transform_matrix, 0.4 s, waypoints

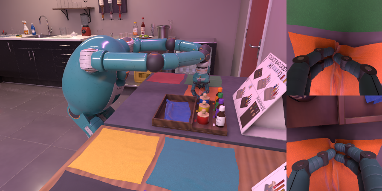R 618 16 17, -1 0 -100, -100 1 1, 0, tips 0 -6 141, 12 9 144, -12 7 143. L 616 205 15, -1 0 -100, 100 1 -1, 0, tips 0 7 142, 12 -8 145, -12 -8 145. Base. Camera 665 -1117 485, -30 87 -38, 95 32 -2
right matrix: -0.010 -1.000 -0.007 0.618 -1.000 0.010 0.002 0.016 -0.002 0.007 -1.000 0.017; gripper: 0.000; thumb: 0.000 -0.006 0.141; index: 0.012 0.009 0.144; middle: -0.012 0.007 0.143
left matrix: -0.006 1.000 -0.013 0.616 1.000 0.006 -0.001 0.205 -0.001 -0.013 -1.000 0.015; gripper: 0.000; thumb: 0.000 0.007 0.142; index: 0.012 -0.008 0.145; middle: -0.012 -0.008 0.145
base: 0.000 0.000 0.000

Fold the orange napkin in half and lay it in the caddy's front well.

right matrix: -0.010 -1.000 -0.007 0.618 -1.000 0.010 0.002 0.015 -0.002 0.007 -1.000 0.020; thumb: 0.000 0.006 0.136; index: 0.012 -0.003 0.141; middle: -0.012 -0.003 0.140
left matrix: -0.006 1.000 -0.013 0.616 1.000 0.006 -0.001 0.205 -0.001 -0.013 -1.000 0.018; thumb: 0.000 -0.006 0.137; index: 0.012 0.003 0.140; middle: -0.012 0.005 0.140
